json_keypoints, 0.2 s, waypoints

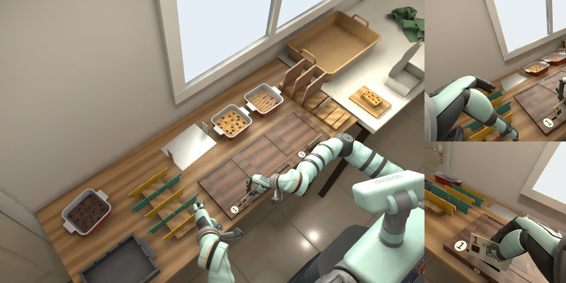R 545 191 88, 7 41 -91, 100 2 9, 0, tips 12 33 104, 16 43 105, 3 43 105. L 531 392 232, 16 -45 -88, -98 0 -17, 81, tips 13 10 103, 18 -89 104, 3 -89 105. Base. Camera 256 610 1217, 41 -34 -85, -64 -77 0
{"right": {"points": [536.6, 141.6, 196.9, 535.2, 190.6, 86.9, 555.1, 191.0, 88.6], "thumb": [11.9, 33.2, 103.8], "index": [16.2, 43.0, 105.2], "middle": [3.3, 43.4, 104.9]}, "left": {"points": [511.9, 446.2, 337.7, 481.2, 391.7, 223.6, 580.2, 392.0, 241.1], "thumb": [12.7, 10.3, 103.3], "index": [17.8, -89.0, 104.3], "middle": [3.4, -89.5, 105.3]}, "base": [0.0, 0.0, 0.000]}

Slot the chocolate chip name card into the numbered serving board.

{"right": {"points": [532.0, 143.6, 193.5, 536.3, 191.7, 83.1, 556.1, 191.2, 85.5], "thumb": [13.2, 48.2, 97.8], "index": [16.4, 32.3, 100.2], "middle": [3.7, 39.0, 102.7]}, "left": {"points": [512.1, 446.2, 337.7, 481.3, 391.9, 223.6, 580.4, 392.0, 241.1]}, "base": [-0.6, -0.7, -0.001]}
